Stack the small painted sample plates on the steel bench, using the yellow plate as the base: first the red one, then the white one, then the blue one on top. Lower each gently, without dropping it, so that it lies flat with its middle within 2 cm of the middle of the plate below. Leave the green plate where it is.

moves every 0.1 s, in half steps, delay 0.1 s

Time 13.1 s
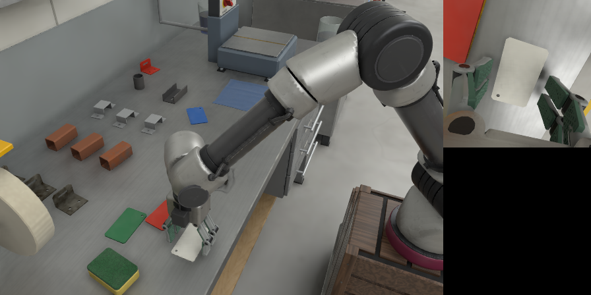C538 R487677389500600500591500458078

R506512513498502501500
R505508509
hold
R502498499
R502496499501500502470
hold
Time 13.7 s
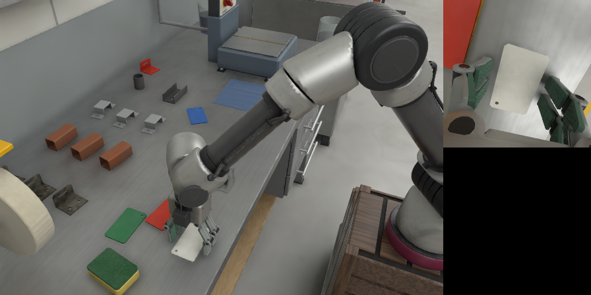C538 R487679391500600499591500458078

hold
hold
hold
hold
hold
hold
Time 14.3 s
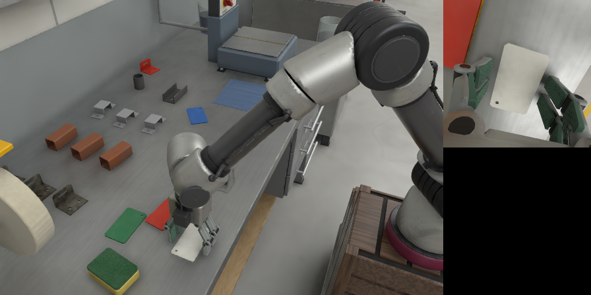C538 R487679391500600500590500457072

hold
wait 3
R494486513500502500500
R483472526500504500500
R465464549500508500500
R453468568501512502500
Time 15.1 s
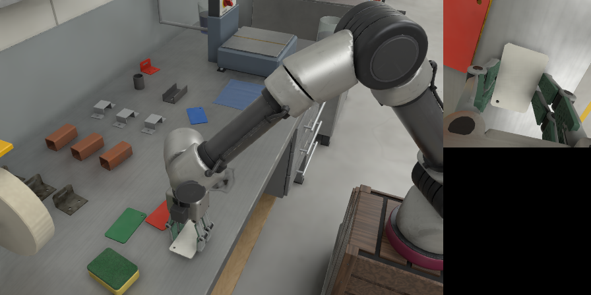C538 R485677393500600500590500456059

R442482580500516500500
R442494580500516500500
R453506563500512500500
R470510543501508502500
R488506521
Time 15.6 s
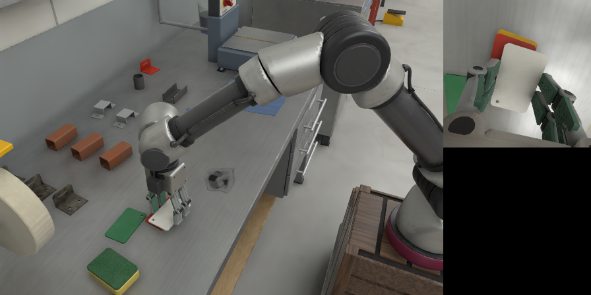C538 R471674410501600499584499446051

R496500508
hold
hold
R503496501500500500528
hold
hold
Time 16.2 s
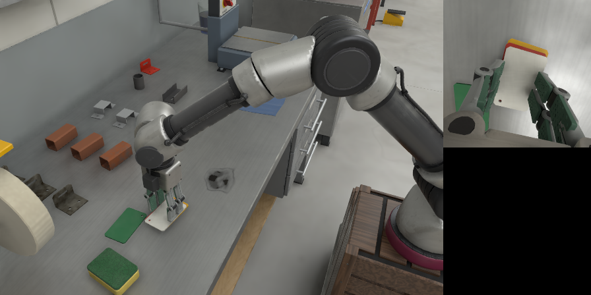C538 R469675412500600499583500445048

hold
hold
hold
hold
R501502497
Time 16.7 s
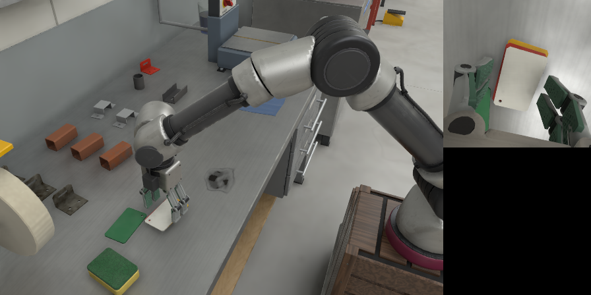C538 R469675412500600499583500445076

R500510494
R501512496
R502506499
hold
hold
